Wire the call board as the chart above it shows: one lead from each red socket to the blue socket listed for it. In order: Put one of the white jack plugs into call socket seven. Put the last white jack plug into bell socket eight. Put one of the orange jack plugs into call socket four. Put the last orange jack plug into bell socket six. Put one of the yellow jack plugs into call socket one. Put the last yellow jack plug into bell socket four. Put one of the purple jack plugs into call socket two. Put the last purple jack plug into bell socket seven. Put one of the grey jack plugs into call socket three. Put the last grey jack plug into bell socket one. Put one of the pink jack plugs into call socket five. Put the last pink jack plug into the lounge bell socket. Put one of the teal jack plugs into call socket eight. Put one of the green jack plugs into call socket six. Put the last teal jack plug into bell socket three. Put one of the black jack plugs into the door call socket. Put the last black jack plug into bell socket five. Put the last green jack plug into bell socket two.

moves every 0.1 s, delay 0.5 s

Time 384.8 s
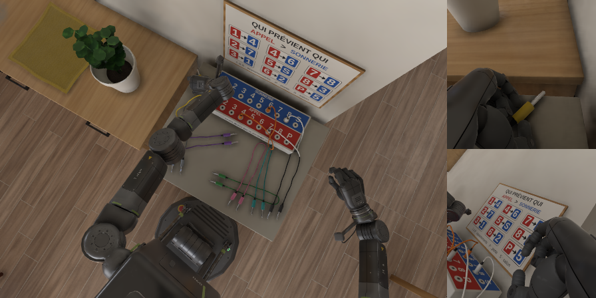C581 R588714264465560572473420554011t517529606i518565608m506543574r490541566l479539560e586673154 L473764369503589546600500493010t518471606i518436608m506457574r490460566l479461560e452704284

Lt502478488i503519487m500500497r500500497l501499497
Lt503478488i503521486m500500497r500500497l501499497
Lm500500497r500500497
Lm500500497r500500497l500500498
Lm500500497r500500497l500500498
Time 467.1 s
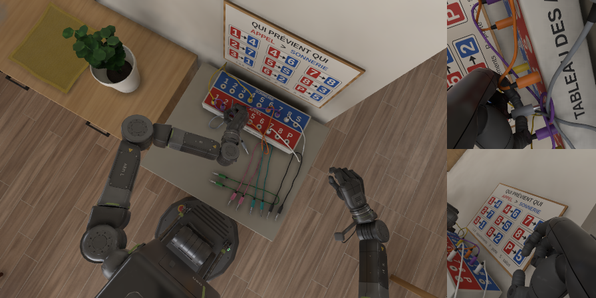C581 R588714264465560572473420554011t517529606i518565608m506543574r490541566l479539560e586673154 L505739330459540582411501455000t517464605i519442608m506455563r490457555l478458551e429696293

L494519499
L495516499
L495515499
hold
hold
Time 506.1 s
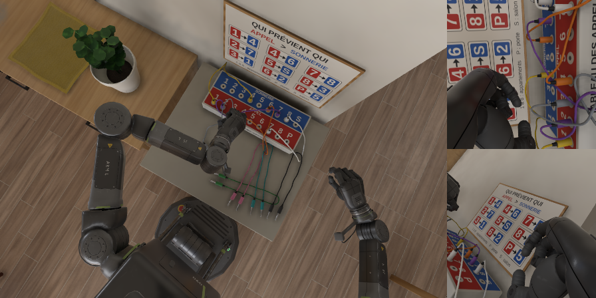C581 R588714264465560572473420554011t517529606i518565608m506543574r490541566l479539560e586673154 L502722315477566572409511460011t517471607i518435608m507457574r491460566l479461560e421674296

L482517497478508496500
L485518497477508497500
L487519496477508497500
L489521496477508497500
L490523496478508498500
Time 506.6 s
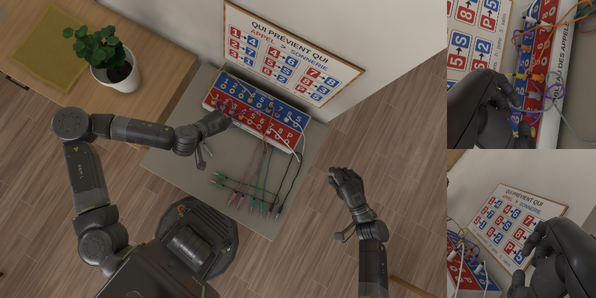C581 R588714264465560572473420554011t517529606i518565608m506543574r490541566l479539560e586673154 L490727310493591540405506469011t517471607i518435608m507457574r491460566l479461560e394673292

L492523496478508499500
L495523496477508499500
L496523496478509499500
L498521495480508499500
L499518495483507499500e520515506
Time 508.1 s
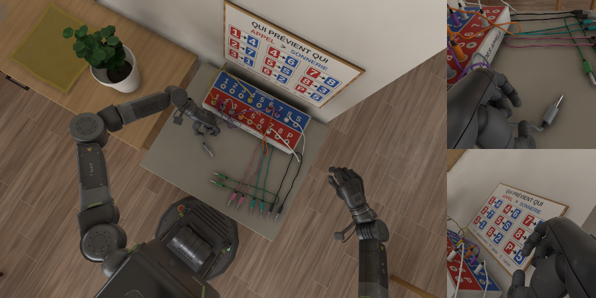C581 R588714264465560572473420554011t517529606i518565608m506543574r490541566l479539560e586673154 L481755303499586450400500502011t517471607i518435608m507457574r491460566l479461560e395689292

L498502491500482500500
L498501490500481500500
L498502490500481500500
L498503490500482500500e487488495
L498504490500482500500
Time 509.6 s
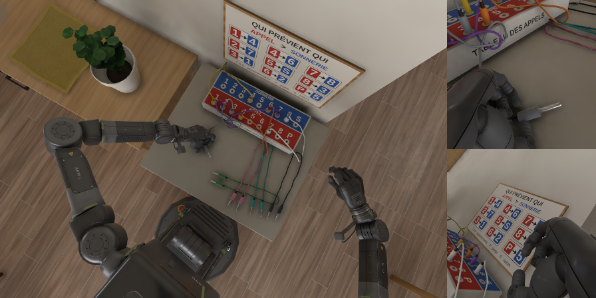C581 R588714264465560572473420554011t517529606i518565608m506543574r490541566l479539560e586673154 L480764293529587459419500442011t517471607i518435608m507457574r491460566l479461560e380682286

Lt499498500i501505500
hold
Lt499502500i499500500
Lt499492496i501508496m500500498r499500499l500500499
Lt501482490i503516490m500500497r500500497l501500497
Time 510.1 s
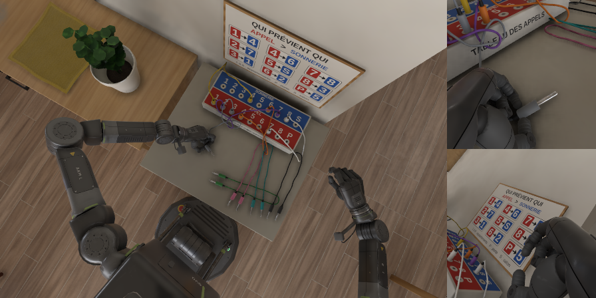C581 R588714264465560572473420554011t517529606i518565608m506543574r490541566l479539560e586673154 L481764293529587460419501442005t519468606i518438608m507457574r491460566l479461560e381683287

Lt502476486i505522486m500500497r500500497
Lm500500497r500500497l501499497
Lm500500497r500500497l501500497
Lt502477486m500500497r500500497l500500498
Li505521486m500500497r500500497l500500498
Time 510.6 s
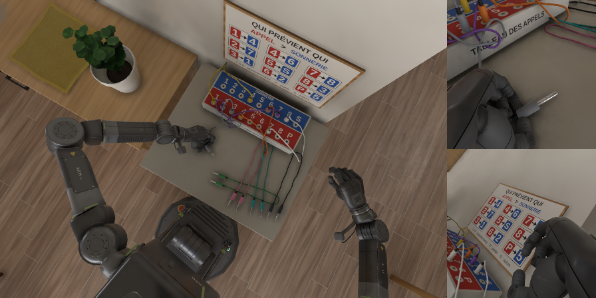C581 R588714264465560572473420554011t517529606i518565608m506543574r490541566l479539560e586673154 L481764293529587460418500442002t519466605i519442606m507457573r490460565l479461559e381683287

hold
L498502499m500500497r500499497l500499498
L499497500502502502500
L500490501505505504500i505522485m500500497l500499498
L502481503509508506500i505521486m500499498r499499499
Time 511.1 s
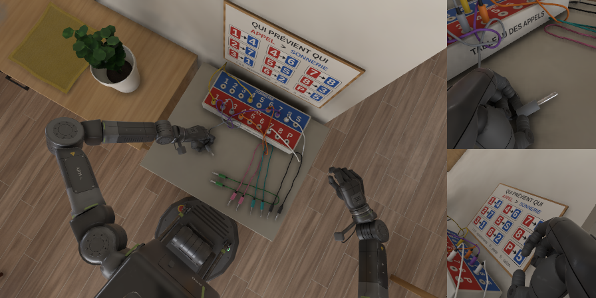C581 R588714264465560572473420554011t517529606i518565608m506543574r490541566l479539560e586673154 L481764293529587460418501442000t519464605i519443606m507457568r490460560l479461554e381683287

L503474505511510506500t502482490i504518489m500499498r499499498l500499498
L504472506512510507500t501486493i503515492m500499497
L505472508513511507500t501490495i502512494m500499498r500499498l500499499e507485504
L506472510515512506500r500498499
L506473512515512505500t501489494
L506474513515512505500
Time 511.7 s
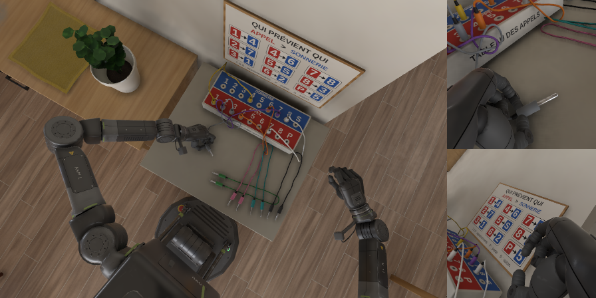C581 R588714265465560572473420554011t517529606i518565608m506543574r490541566l479539560e586673154 L481761294522591464415500448000t518464605i518442607m507456564r490459557l479459552e381681287

L506475514515512505500
L506477515515511504500
L506478516515511503500
L506479517515512502500
L506481517515512501500
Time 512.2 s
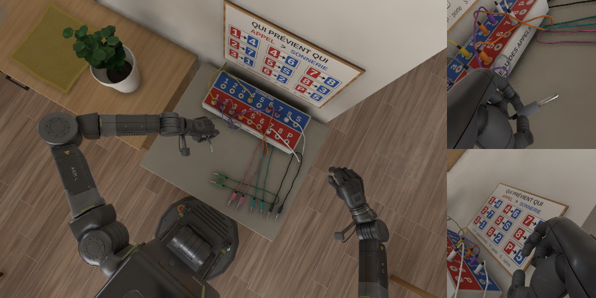C581 R588714264465560572473420554011t517529606i518565608m506543574r490541566l479539560e586673154 L483748299507598483407500464001t518465606i518442608m507455561r490457555l478458550e384674288

L506482518515511501500
L506482519516511500500e504493501
L506482520516512499500e504493501
L506484521515512499500
L506486521515511498500
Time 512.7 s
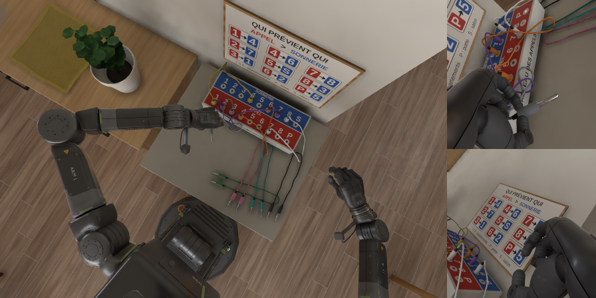C581 R588714264465560572473420554011t517529606i518565608m506543574r490541566l479539560e586673154 L486735310498599513401500488001t518465606i518442608m507455561r490457555l478458550e388669290

L506486522516511497500
L505487522516512497500t502488494i503513492m500500501r500500501l500500501
L505488522515512496500t501489495i502512493
L506489523515511495500t501488494i503513492
L506490523515511495500t502485492i504516490
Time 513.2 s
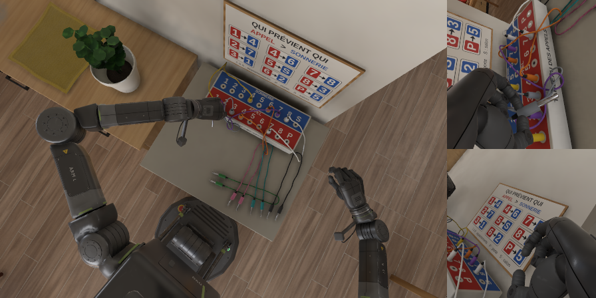C581 R588714264465560572473420554011t517529606i518565608m506543574r490541566l479539560e586673154 L489726322504591540400500509001t518465606i518442608m507455561r490457555l478458550e389666290

L506491524514512494500t501489494i502512493r500500499
L506491524514512494500
L506492525515512493500t502488494i503513492
L506493525514512493500t502489495i503512493
L505496524513510493500t502487494i503513492
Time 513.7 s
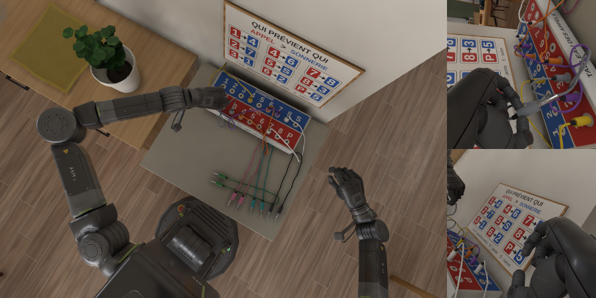C581 R588714264465560572473420554011t517529606i518565608m506543574r490541566l479539560e586673154 L493719336520576562405500530001t518465606i518442608m507455562r490457556l478458551e389667290

L505498520511509493500t501488494
L503500514509508494500i499512493
L502502510507506496500t502489494
L501501504504503498500
hold
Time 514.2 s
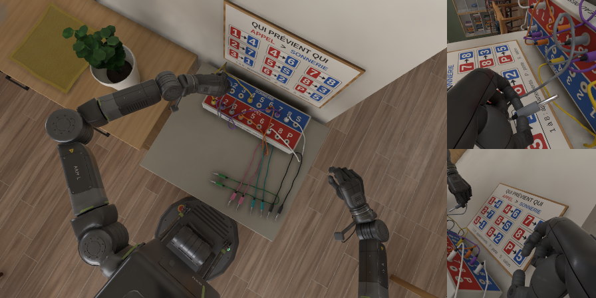C581 R588714264465560572473420554011t517529606i518565608m506543574r490541566l479539560e586673154 L498715350542555572414500550001t518465606i520442608m507455562r490457555l478458551e390675291

hold
hold
hold
Lt504488494
L500499499
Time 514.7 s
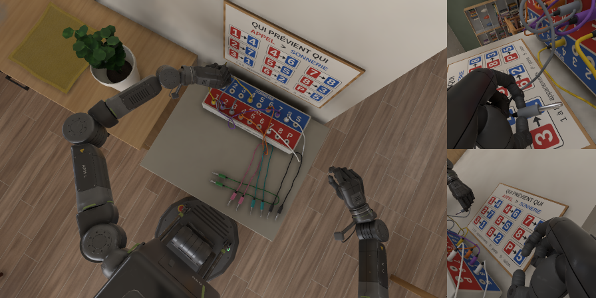C581 R588714264465560572473420554011t517529606i518565608m506543574r490541566l479539560e586673154 L500715357555541573420500560001t517465606i523443608m507455562r490457555l478458551e393687291

L501499499
hold
hold
hold
L500499500498501497500
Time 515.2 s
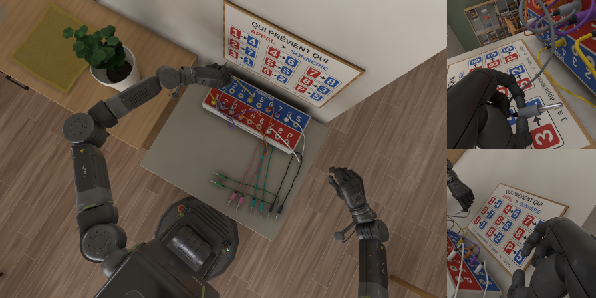C581 R588714264465560572473420554011t517529606i518565608m506543574r490541566l479539560e586673154 L500715357555540573420500560001t517465606i523443608m507455562r490457555l478458551e393687291

L502499501496501494500
L503500503494502492500
L504501504493502490500
L504504504492502489500t504488494i498513492e512526497
L504509504492502489500e516530496
L502518503495502492500e515530494
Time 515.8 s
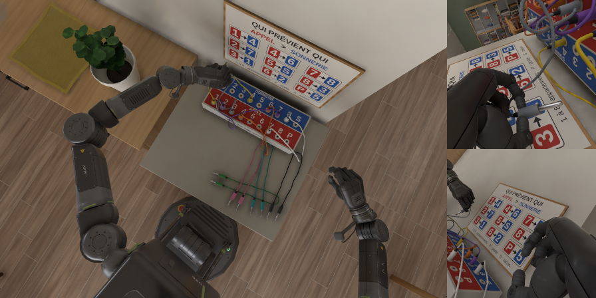C581 R588714264465560572473420554011t517529606i518565608m506543574r490541566l479539560e586673154 L500715357556540572420502561001t518465606i523443608m507455562r490457555l478458551e394688291

L501524500498501496500e513528493
L500525499e511524493
L500522499e509519494
L500518499e508514495
L499514499e506511496
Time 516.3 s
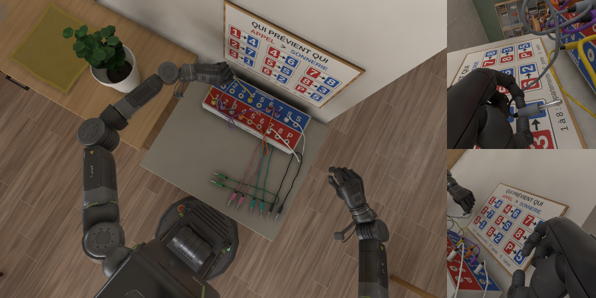C581 R588714264465560572473420554011t517529606i518565608m506543574r490541566l479539560e586673154 L502717359565539566424521562001t518465606i522443608m507455562r490457555l478458551e399699290

L499506499t504488494i499512492
hold
hold
L500498499t498488494i501512494
hold
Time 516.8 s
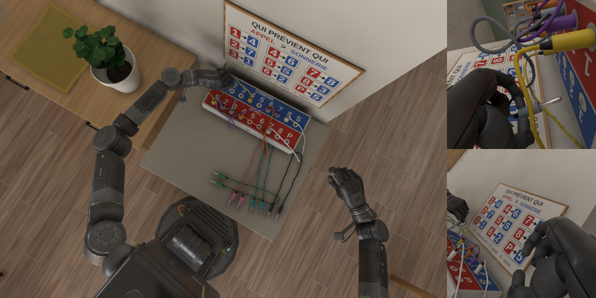C581 R588714264465560572473420554011t517529606i518565608m506543574r490541566l479539560e586673154 L503730360568538563426527562001t519465606i522443608m507455562r490457555l478458551e404711287

L500498499501500501500
L500498499503500504500
L499498499506500507500
L499498498508500509500
L500498497509501511500
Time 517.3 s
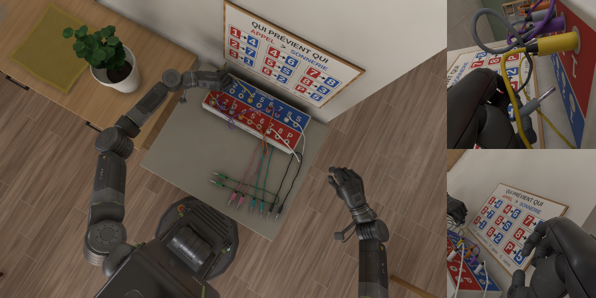C581 R588714264465560572473420554011t517529606i518565608m506543574r490541566l479539560e586673154 L503732360567537564426527562002t521465606i518443608m507455562r490457555l478458551e405713286

L500497498510501512500
L499498498510501511500
L499498498509500510500
L500498498507500509500
L500498498506501507500
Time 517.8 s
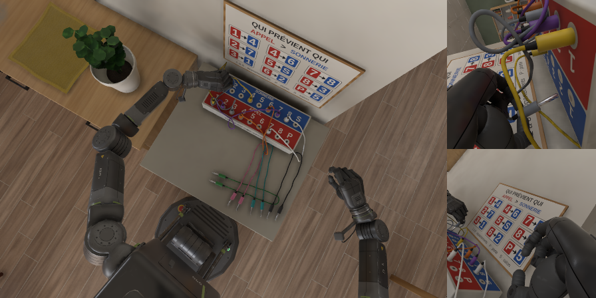C581 R588714264465560572473420554011t517529606i518565608m506543574r490541566l479539560e586673154 L503732360564539566424516564001t518465606i518443609m507455562r490457555l478458551e403710287

L499498498504501505500
hold
hold
hold
L499499499497499496500
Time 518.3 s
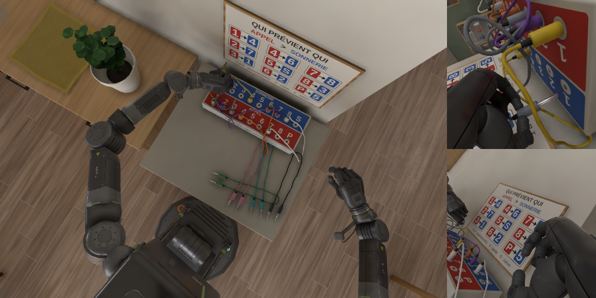C581 R588714264465560572473420554011t517529606i518565608m506543574r490541566l479539560e586673154 L503731359557539572425490565001t518465606i518443609m507455562r490457555l478458551e401704289

L499500499494498492500e499506498
L498501499494499492500
L498501499495499493500
L499503498497499495500
L499507499
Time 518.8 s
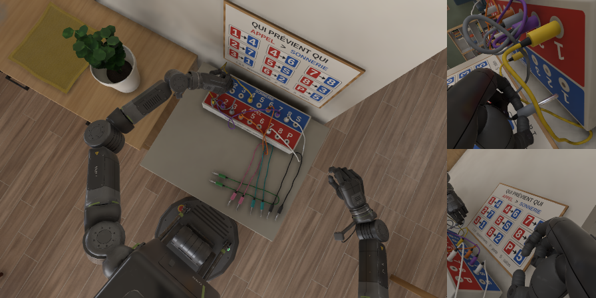C581 R588714264465560572473420554011t517529606i518565608m506543574r490541566l479539560e586673154 L502731359556539573426484565001t518465606i518443609m507455562r490457555l478458551e401702290

L499508499
L499506499
L498502497
L496499495
L495499493
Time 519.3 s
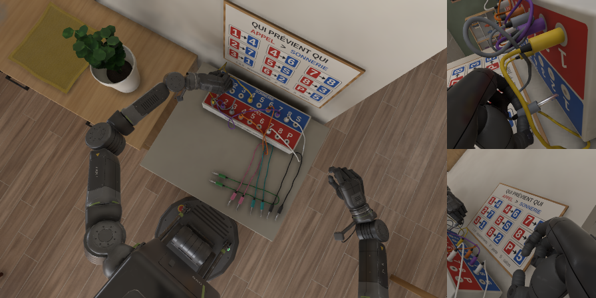C581 R588714264465560572473420554011t517529606i518565608m506543574r490541566l479539560e586673154 L502733359559539571423499564001t518465606i518443609m507455562r490457555l478458551e400706288

L495499493
L496499495
hold
hold
hold
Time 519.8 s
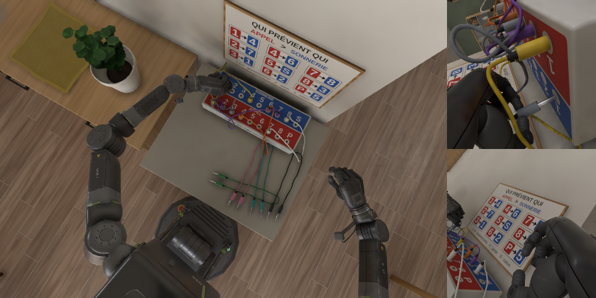C581 R588714264465560572473420554011t517529606i518565608m506543574r490541566l479539560e586673154 L501735358559538571423500564001t518465606i518442609m507455562r490457555l478458551e400708287

L499502499
L499506499
L499508500
L498509500
L498511500t501485492i503515490
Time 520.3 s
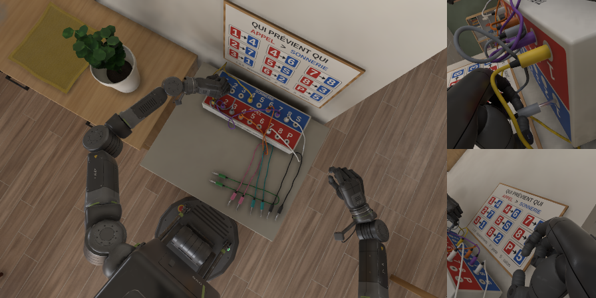C581 R588714264465560572473420554011t517529606i518565608m506543574r490541566l479539560e586673154 L500736357559538571423500564001t518465606i518442609m507455562r490457555l478458551e397708287

L498512500t502483490i504517488
L498514500500500501500t502481488i504519486
L498516500t503479487i504521485
L498519500t504477485i506523483
L497521500t505476484i506524482
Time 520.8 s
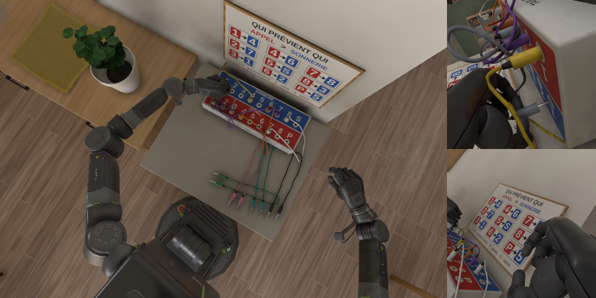C581 R588714264465560572473420554011t517529606i518565608m506543574r490541566l479539560e586673154 L500738357559538571423500564001t518465606i518442609m507455562r490457555l478458551e398710286

L497521500t505476484
hold
hold
hold
L498517500
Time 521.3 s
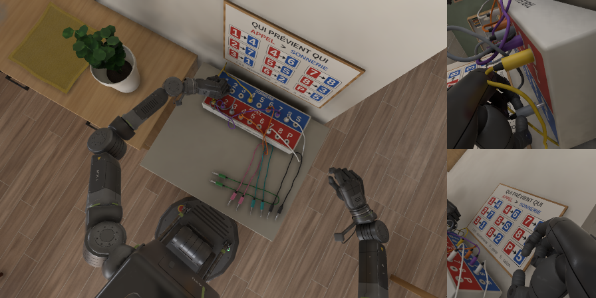C581 R588714264465560572473420554011t517529606i518565608m506543574r490541566l479539560e586673154 L500740357560539570423501564000t516464605i518442608m507455562r490457555l478458551e400711286

L497520500
hold
hold
hold
L498519500
L498521500
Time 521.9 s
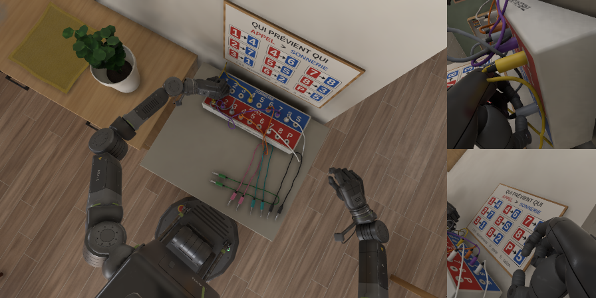C581 R588714264465560572473420554011t517529606i518565608m506543574r490541566l479539560e586673154 L499742357560540569424501565000t516463605i518442608m507455562r490457555l478458551e401712286

L498522500
Le499507496
hold
hold
L499510499
L500501499t506478486r500500501
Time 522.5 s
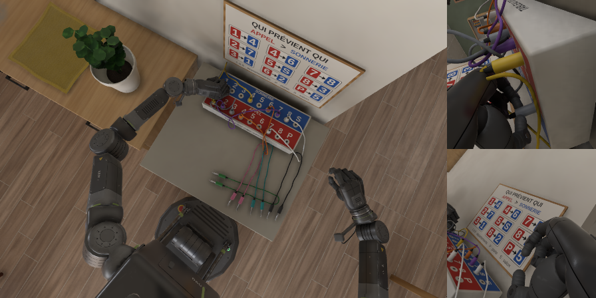C581 R588714264465560572473420554011t517529606i518565608m506543574r490541566l479539560e586673154 L499743357560540569424502565000t516463605i518441608m507455562r490457555l478458551e401712286

L500499499t504484491i504519488m500501503r500501502l501500501
Lt502497498i501505496m500502507r500501504l501501503
Lt500507501i499495499m500501507r500502508l501502507
Lt500509502i499494500m500501508r500501505l500502504
Lt500509503i499494500m499500506
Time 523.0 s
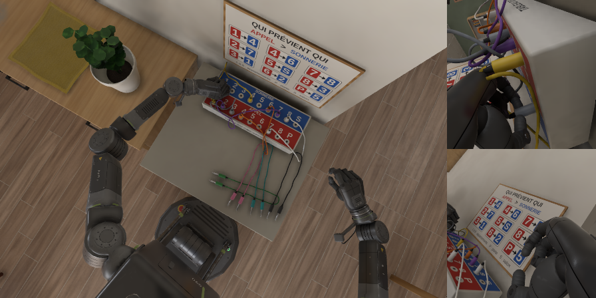C581 R588714264465560572473420554011t517529606i518565608m506543574r490541566l479539560e586673154 L499743357559541569424502565000t516463605i518441608m507455562r490457555l478458551e401711286

L500501497502499499500t500504501m499500505r500500502l500500502
Li500499500m499499504
Lt500499499i500501500m500499503
L499496494r500500502l501500501
L496491491m500499501
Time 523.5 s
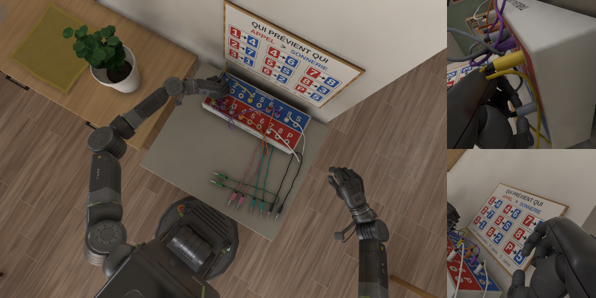C581 R588714264465560572473420554011t517529606i518565608m506543574r490541566l479539560e586673154 L499742358559540570424500565007t517468606i518437608m507457570r490459563l478460557e400711286

L494485488m500499500r500501501
L492482488m500500499l500501501
L492483489m500500498
L494487492
L497493496
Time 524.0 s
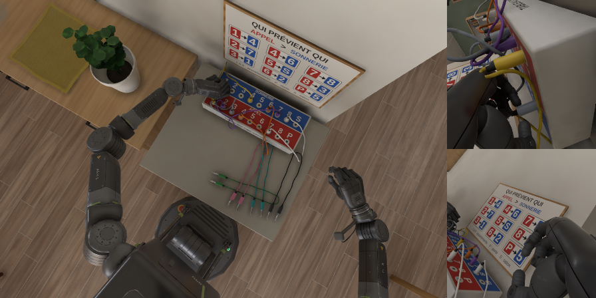C581 R588714265465560572473420554011t517529606i518565608m506543574r490541566l479539560e586673154 L499741357559540570423500564012t517472606i517434608m506457576r490459565l478460559e399710286

hold
hold
L500498499
L499497498
L496491492
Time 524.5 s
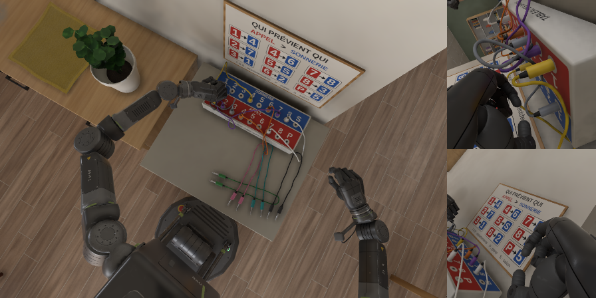C581 R588714264465560572473420554011t517529606i518565608m506543574r490541566l479539560e586673154 L496734352559539571423500564011t517471606i517434608m506456574r490460566l479461560e391706285

L494485483499500501500e485483500
L495483472495499505500
L498484464490497508500
L502487458486496511500
L504491456484496512500
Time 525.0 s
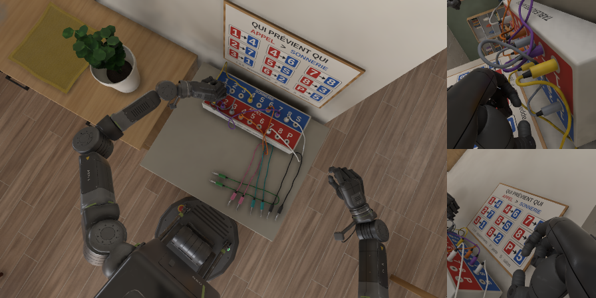C581 R588714264465560572473420554011t517529606i518565608m506543574r490541566l479539560e586673154 L495733352559539571423500564011t517471606i517435608m506456574r490460566l479461560e390706285

L507494454482495513500
L508497452481494513500
L510499451480494513500
L510502451480494513500
L511504452480494513500
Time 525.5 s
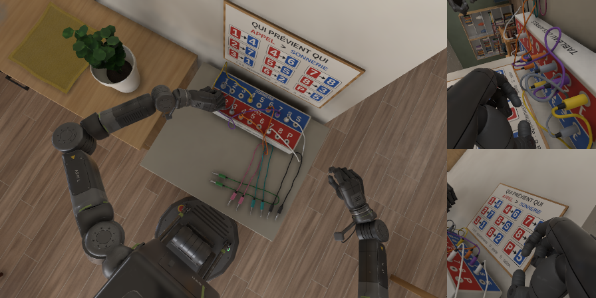C581 R588714264465560572473420554011t517529606i518565608m506543574r490541566l479539560e586673154 L494727336552554567421499561011t517471606i517435608m506456574r490460566l479461560e382692286

L512506452479495512500e526499509
L512508453479495512500e529498509
L512509454480495511500
L512511455480495511500
L512513455479494510500
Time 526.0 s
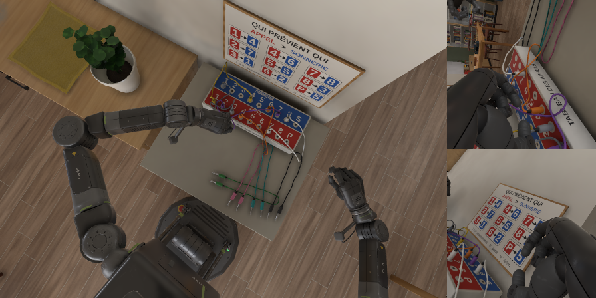C581 R588714264465560572473420554011t517529606i518565608m506543574r490541566l479539560e586673154 L498727311530583547415500553011t517471606i517435608m506456574r490460566l479461560e388686290

L512516456479494510500
L511518457479495510500
L510521459479495509500
L510524461479495508500
L508525466480495507500
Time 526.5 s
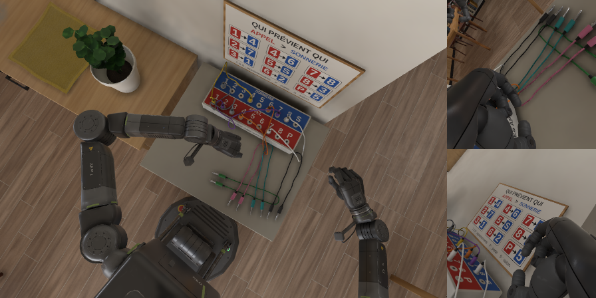C581 R588714264465560572473420554011t517529606i518565608m506543574r490541566l479539560e586673154 L504733285507599514411500545011t517471606i517435608m506456574r490460566l479461560e403687294

L505525474483496506500e511519494
L502523482487496504500
L500520488490497503500
L499512494494498501500
hold
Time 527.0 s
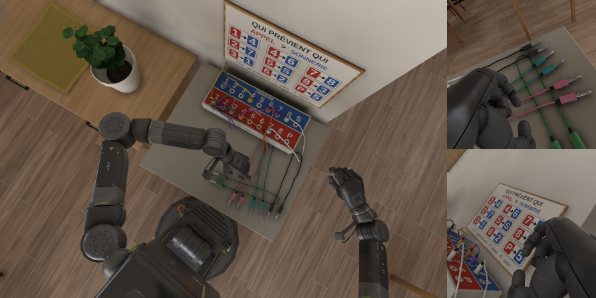C581 R588714264465560572473420554011t517529606i518565608m506543574r490541566l479539560e586673154 L510744260490596474407499536011t517471606i517435608m506456574r490460566l479461560e416696294

L499499501500500500500
L499499500
hold
L497502495
L494505489
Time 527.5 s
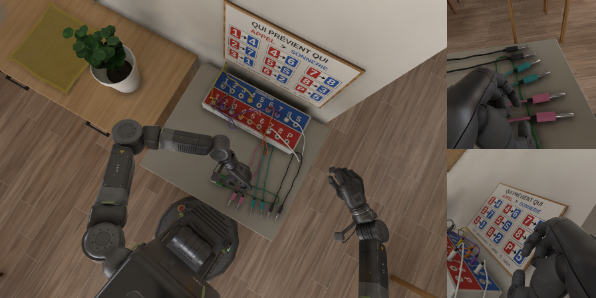C581 R588714264465560572473420554011t517529606i518565608m506543574r490541566l479539560e586673154 L512755250485587452405500530011t517471606i517435608m506456574r490460566l479461560e420705291

L492509485
L493511484
L494512487
L495511492
L495508498
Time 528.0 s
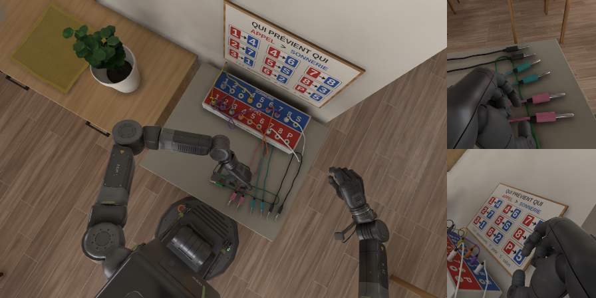C581 R588714264465560572473420554011t517529606i518565608m506543574r490541566l479539560e586673154 L511755250485586452405500530011t517471606i517435608m506456574r490460566l479461560e420705291

L493505502
L491505504
L491507505
L496506503
L501505499
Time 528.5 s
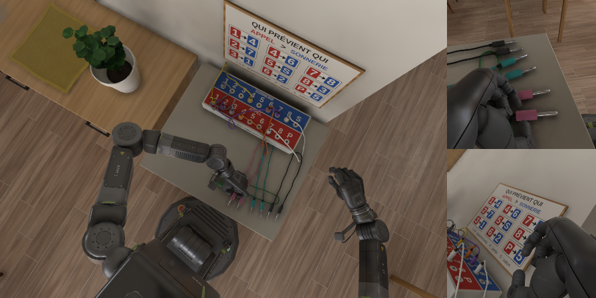C581 R588714264465560572473420554011t517529606i518565608m506543574r490541566l479539560e586673154 L509760243485587452405500530011t517471606i517435608m506456574r490460566l479461560e418708289

L502505497
Lt499496500i500504500
hold
L499504499t499496501i500504501
Lt499497501i500504501
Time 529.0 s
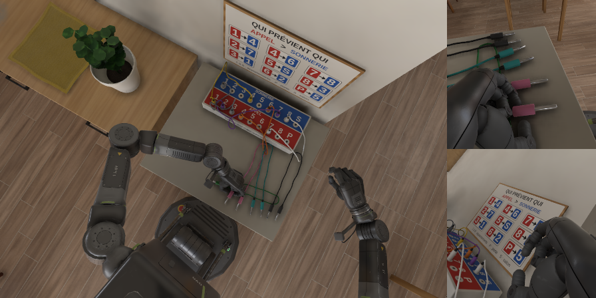C581 R588714264465560572473420554011t517529606i518565608m506543574r490541566l479539560e586673154 L505764245485587452405500530011t518471606i517435608m506456574r490460566l479461560e415709289

Li500505500
Lt499497500i500499500
Lt500494497i501507497r500500499l500499499
Lt501485491i503516491m500500497r500500498l501500498
Lt502478486i505523485r500500497l501500497
